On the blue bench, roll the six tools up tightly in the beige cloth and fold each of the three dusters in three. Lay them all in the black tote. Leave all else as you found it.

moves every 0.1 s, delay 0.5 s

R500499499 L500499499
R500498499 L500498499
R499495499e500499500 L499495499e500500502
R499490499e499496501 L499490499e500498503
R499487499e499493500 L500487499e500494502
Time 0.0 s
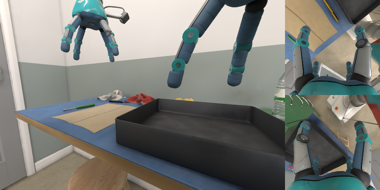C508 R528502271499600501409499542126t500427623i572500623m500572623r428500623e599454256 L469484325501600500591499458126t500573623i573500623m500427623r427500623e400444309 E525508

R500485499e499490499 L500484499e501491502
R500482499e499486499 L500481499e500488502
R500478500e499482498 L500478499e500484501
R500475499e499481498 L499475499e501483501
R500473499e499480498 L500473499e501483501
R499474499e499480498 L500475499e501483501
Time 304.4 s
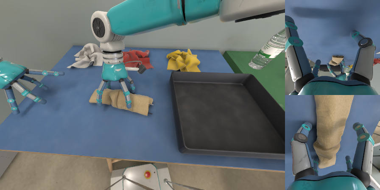C551 R479578308499595468426478437124t500431623i569500623m500568624r430500623e535498288 L412572307546589497442533575109t500562623i596500608m500439623r406500611e371492246 E491552

hold
hold
R500498499501500500500
hold
R500499500501500500500
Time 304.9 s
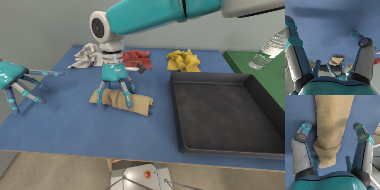C551 R480578308499595470425479437124t500431623i569500623m500568624r431500623e535497289 L412572307546589497442533575109t500562623i596500608m500439623r406500611e372492246 E491552

hold
R500499499501500500500
hold
hold
hold
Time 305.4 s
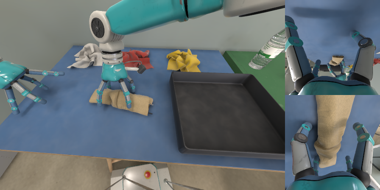C551 R479578309499596471425480436124t500431623i569500623m500568624r431500623e536497289 L412572307546589497442533575109t500562623i596500608m500439623r406500611e371492246 E491552

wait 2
R501492500503501500500
R501486500506501499500
R504479501509502499500
R506474500510503499500
R511475499510507499500
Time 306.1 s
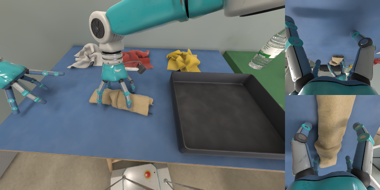C551 R479578309499596472425481436124t500431623i569500623m500568624r431500623e536497289 L412572307546589497442533575109t500562623i596500608m500439623r406500611e371492246 E491552

R515478498510510499500
R516480497508510499500
R515482497507509499500
R512486498505508499500
R509490498504506499500
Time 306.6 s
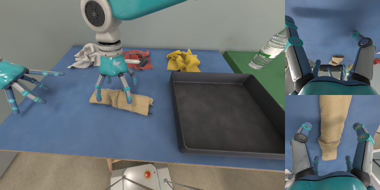C551 R482568309499599487421492439124t500431623i569500623m500568624r431500623e547489298 L412572307546589497442533575109t500562623i596500608m500439623r406500611e371492246 E491552

hold
R501498499
hold
hold
R500498499
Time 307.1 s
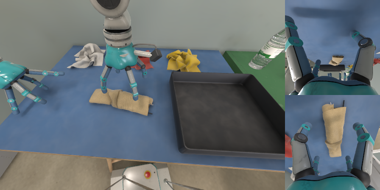C551 R489560308499600500412499452124t500431623i569500623m500568624r431500623e557482303 L412572307546589497442533575109t500562623i596500608m500439623r406500611e371492246 E491552

Re499498502 L500498499e497501499
R500498499e500500503 Le496503498
Re502505502 L500498499e495505498
R500497500e502506503 Le495506498
Re502507503 Le494507497
Re502508503 Le494507497
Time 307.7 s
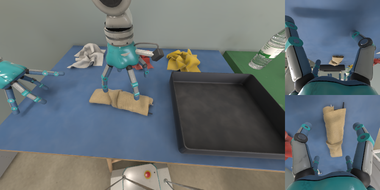C551 R490559308500600500412500452124t500431623i569500623m500568624r431500623e557481303 L412572307546589497442532575109t500562623i596500608m500439623r406500611e371492246 E491552

Re502508503 Le495508498
R501498499e502507502 Le496507498
R501499499e502507502 L500499499e496506498
Re500505501 Le497505499
L500500499
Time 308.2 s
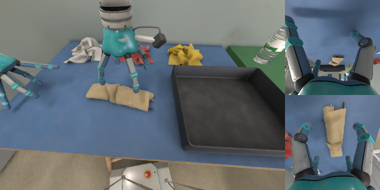C552 R488550311500600500412500452124t500431623i569500623m500568624r431500623e557476308 L411563309546589498441532574109t500562623i596500608m500439623r406500611e367486247 E491552

hold
R501500499
hold
hold
hold
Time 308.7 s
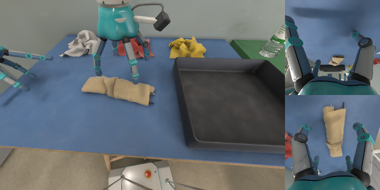C551 R489544312500600500412500453124t500431623i569500623m500568624r431500623e559472310 L412557311546589497442532575109t500562623i596500608m500439623r406500611e366483249 E491552

Rr499500500
Rt500499500i506500498m500501500r494500498
Rt500498500i512500495m500503500r484500494
Rt500497500i521500490m500504500r481500492
Rt500497500i518500491r480500489
Ri513500492r487500491
Ri508500494r492500494
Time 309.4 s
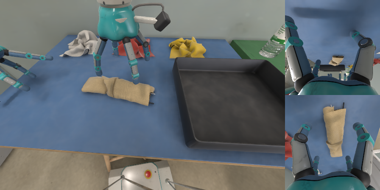C551 R490544312500600500412500453125t500431623i571500622m500569623r428500622e559472310 L412557311546589497442533575109t500562623i596500608m500439623r406500611e366483249 E491552

Ri506500495
Rr497500497
R499499499500501500500t500506500m500494500
R496500498500503500500t500512500m500488500r499500499
R493501497500507499500t500512500
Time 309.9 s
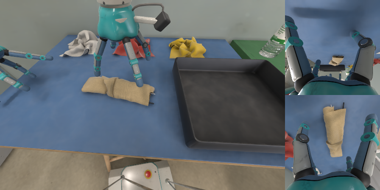C551 R490544312500600500412500453126t500427623i592500612m500573623r406500611e559472310 L412557311546589497442533575109t500562623i596500608m500439623r406500611e366483249 E491552

R489503495500511499500t500510500m500490499
R486503494500513500500t500507500m500490500
R486504495500514500500t500505500m500489500
R486504495501514500500t500505500m500489500
R486504494501514500500t500506500m500489500
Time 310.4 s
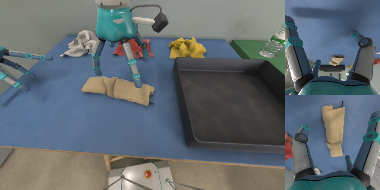C551 R487545312500600500408500460109t500439623i596500609m500561624r404500608e557473309 L412557311546589497442533575109t500562623i596500608m500439623r406500611e366483249 E491552

R487503494500514500500t500507500m500489500
R489503496500514500500t500508500m500490500
R491504497500514500500t500508500m500495500
R491508496500513500500t500507500m500496500
R493512496500513500500t500509500
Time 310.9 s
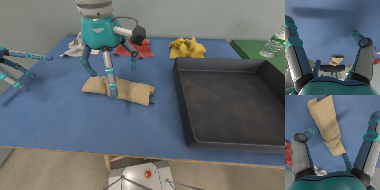C551 R477548312500600500402500482087t500447623i596500609m500547623r404500608e547477310 L410558312546589497441533574109t500562623i596500608m500439623r406500611e365484249 E491552

R496514497500512500500t500503500m500493499r501500501
R499512498500511500500t500501500m500499500r500500501
R500508498501508500500t500502500
R500505499501506500500
R500502499500503500500m500501500
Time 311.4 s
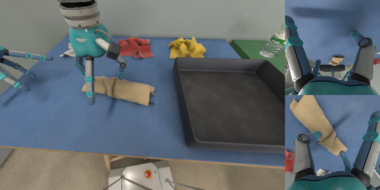C551 R475552308500600500400500509066t500459624i596500609m500538624r404500608e544480304 L412557311546589497442533575109t500562623i596500608m500439623r406500611e366483249 E491552

Rr499500499
hold
Rr498500498
R500499499
R500500499
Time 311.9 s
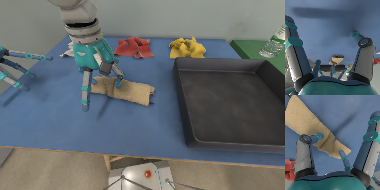C551 R474557307500600500403500523061t500463624i596500609m500537623r405500610e543483303 L412557311546589497442533575109t500562623i596500608m500439623r406500611e366483249 E491552

R500502499
R500503499
R500504498
R500504498
R500504498
R500504498
R500504499
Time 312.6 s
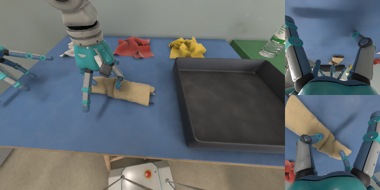C551 R474558307500600500403500523061t500463624i596500609m500537623r405500610e543484303 L412557311546589497442533575109t500562623i596500608m500439623r406500611e366483249 E491552

R500502499
R500501499
hold
R500499499
hold
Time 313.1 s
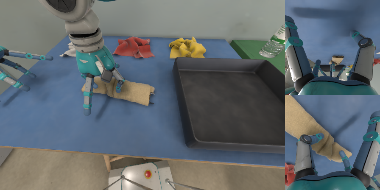C551 R474561307500600500403500523061t500463624i596500609m500537623r405500610e542486302 L412557311546589497442533575109t500562623i596500608m500439623r406500611e366483249 E491552

hold
R500500500t500495500m500505500
R500501501t500490500m500510500
R501501502
R502501504
R502500505
R501498506
R501497506
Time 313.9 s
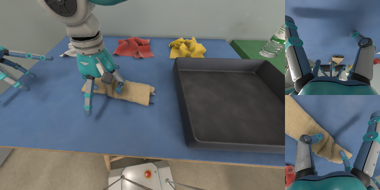C551 R474562307500600500403500523069t500459624i596500609m500541624r405500610e542486302 L412557311546589497442533575109t500562623i596500608m500439623r406500611e366483249 E491552

R502498505
R502498505
R502498505
R503497506
R503497506
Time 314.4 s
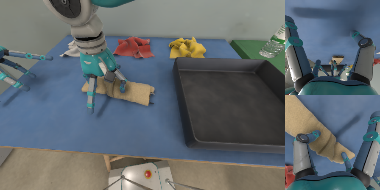C551 R475563310500600500403500523080t500453624i596500609m500546623r405500610e543487302 L412557311546589497442533575109t500562623i596500608m500439623r406500611e366483249 E491552

R502497505t500500499
R502498505
R503498505
R503498504
R502498503
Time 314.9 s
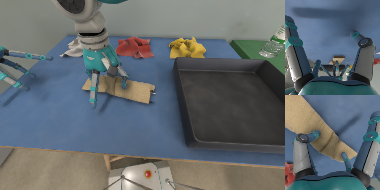C551 R476562313500600500403500523080t500453624i596500609m500546623r405500610e544486302 L412557311546589497442533575109t500562623i596500608m500439623r406500611e366483249 E491552

R501498502
hold
hold
Rt500500501
hold
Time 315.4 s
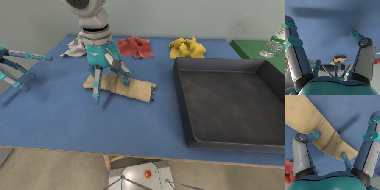C551 R477561316501600500403501523080t500453623i596500609m500546623r405500610e544486303 L412557311546589497442533575109t500562623i596500608m500439623r406500611e366483249 E491552

Rt500495501m500504500
R500500500t500485500m500513500
R501501501t500483499
R501502502t500485498
R502502503t500491498
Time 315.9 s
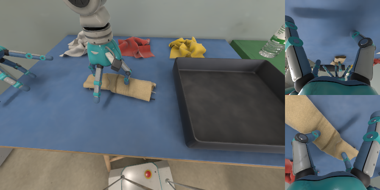C551 R477561316501600500403501523080t500453623i596500609m500546623r405500610e544486303 L412557311546589497442533575109t500562623i596500608m500439623r406500611e366483249 E491552

R502501504
R502500505t500498499
R502500505m500501500
R502501504t500501500
R502501504t500502501m500501499e500497502
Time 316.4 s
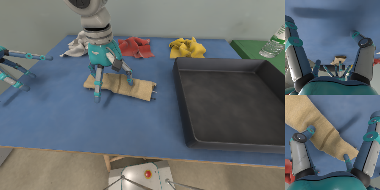C551 R478562317501600500403501523110t500436622i596500609m500559624r405500610e544486303 L412557311546589497442533575109t500562623i596500608m500439623r406500611e367483249 E491552

R503501505t500503502m500499500r499500499e501498502
R503501506t500509503i499500501m500492501
R503501505t500514502i496500504m500485501r502500502
R503501504t500514502i495500504m500484501r505500504
R502500504t500509500i495500504m500490500r507500505
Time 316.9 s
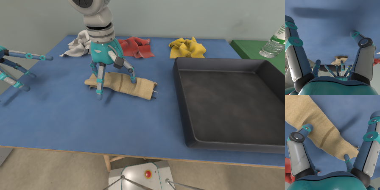C551 R478562319501600500403501523112t500435621i596500609m500560623r405500610e544485303 L412557311546589497442532575109t500562623i596500608m500439623r406500611e366484249 E491552

R501500504t500506500i495500504r506500505
R501500504t500504499i495500504m500499499r505500503
R501500504t500504499i494500504m500499499
R501499503t500504499i498500501m500499499r501500500
R501499502t500504500i501500499r499500499
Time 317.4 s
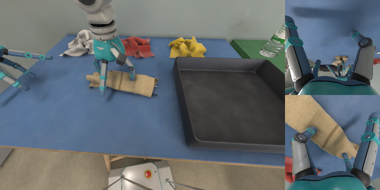C551 R480562322501600500403501523086t500447624i592500612m500546624r408500613e544485303 L412556311546589497442532575109t500562623i596500608m500439623r406500611e366483249 E491552

R501499502t500504500m500498500r497500498
Ri503500498r496500497
Ri503500498r495500497
Rt500502500i504500497m500499500r496500497
Rm500499500r497500498
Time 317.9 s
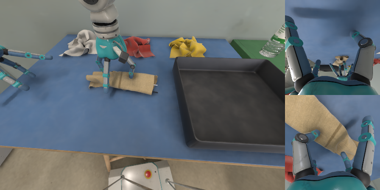C551 R480562325501600500403501523077t500453623i586500616m500543623r415500617e545485303 L412557311546589497442533575109t500562623i596500608m500439623r406500611e366483249 E491552

R500498499t500503500i503500498m500497500r498500498
R500494499t500509499i501500500m500489498r499500500
R500490499500499500500t500515497i497500503m500480495r504500503
R501486497t500519496m500475493r505500504
R502485493500498500500t500516496i495500504m500479494r505500504
R503489488500498500500t500495503i503500497m500510504r493500494
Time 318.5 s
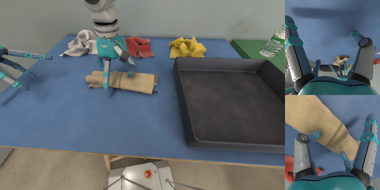C551 R481562325501600500403501523071t500457623i592500612m500541623r408500612e545485303 L412557311546589497442533575109t500562623i596500608m500439623r406500611e366483249 E491552

R504494484500498500500t500489504m500517506r493500494
R504497486
R502499492i505500496r496500497
hold
hold
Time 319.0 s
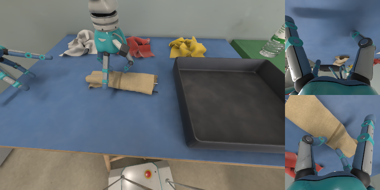C551 R481556323501600500402501521025t500477619i588500615m500516617r412500615e548482305 L412557311546589497442533575109t500562623i596500608m500439623r406500611e366483249 E491552

R501499497i503500497
R501499493i503500497
R502500490i503500497
R503501489500499500500
R502503489i503500497
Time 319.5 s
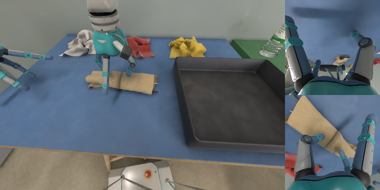C551 R482556319501600500402501519056t500465623i593500612m500534623r403500608e549482306 L412557311546589497442533575109t500562623i596500608m500439623r406500611e366483249 E491552

R501505490
R501508494i503500497
R501509497
R500507499
R500504500
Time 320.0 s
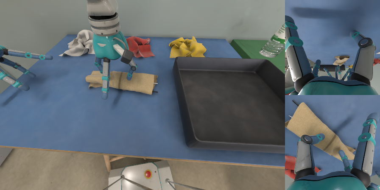C551 R483557314500600500402501518056t500465623i593500612m500534623r403500608e551483306 L412557311546589497442533575109t500562623i596500608m500439623r406500611e366483249 E491552

hold
hold
R500499499
hold
hold
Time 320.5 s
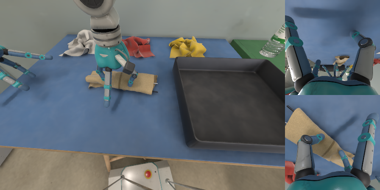C551 R483562312501600500402501518056t500465623i592500612m500534623r403500608e551485305 L412557311546589497442533575109t500562623i596500608m500439623r406500611e366483249 E491552

R500499501
R501499503
R501498504500499501500
R501498506
R502498507500499500500
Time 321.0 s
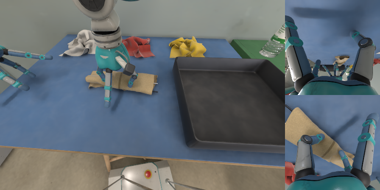C551 R483562312501600500402501518056t500465623i592500612m500534623r403500608e551485305 L412557311546589497442533575109t500562623i596500608m500439623r406500611e366483249 E491552

R502498507
R501498507500499500500
R501498507
R501498507501498500500
R502498507
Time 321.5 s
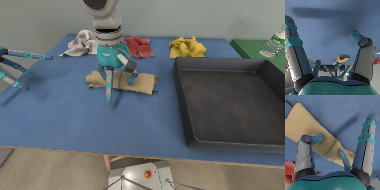C551 R484562315500600500401500517056t500465623i592500612m500534623r403500608e551485305 L412557311546589497442533575109t500562623i596500608m500439623r406500611e366483249 E491552

R502499507500499500500
R501499507500499500500
R501499507500498500500
R501499507
R501499508500499500500
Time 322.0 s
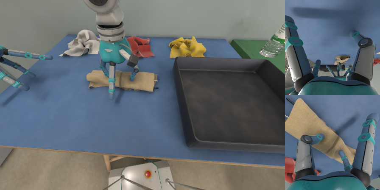C551 R484561320500600500401500514056t500465623i592500612m500534623r403500608e551485305 L412557311546589497442533575109t500562623i596500608m500439623r406500611e366483249 E491552

R501499507500499500500
R501499507500498501500
R501499507
R501500507500499500500t500500499
R500500505
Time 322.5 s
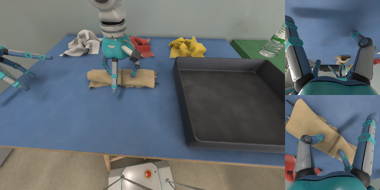C551 R485561324500600500401500512056t500465623i592500612m500534623r403500608e550485305 L412557311546589497442532575109t500562623i596500608m500439623r406500611e366483249 E491552

R500499504501499500500
R501499503
hold
R500499500t500501501
hold
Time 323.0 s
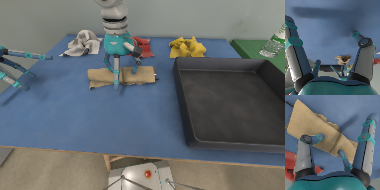C551 R485561328500600500401500510056t500465622i592500612m500534623r403500608e549485305 L412557311546589497442533575109t500562623i596500608m500439623r406500611e366483249 E491552

Rt500500501
hold
hold
hold
hold
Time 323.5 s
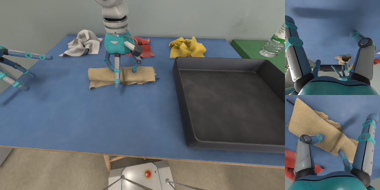C551 R486561329500600500400500510056t500466623i592500612m500534623r403500608e549485305 L412557311546589497442533575109t500562623i596500608m500439623r406500611e366483249 E491552

hold
hold
hold
hold
hold
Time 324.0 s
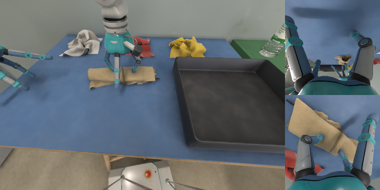C551 R486561329500600500400500510056t500465623i592500612m500534623r403500608e549485305 L412557311546589497442533575109t500562623i596500608m500439623r406500611e366483249 E491552

hold
hold
hold
hold
hold
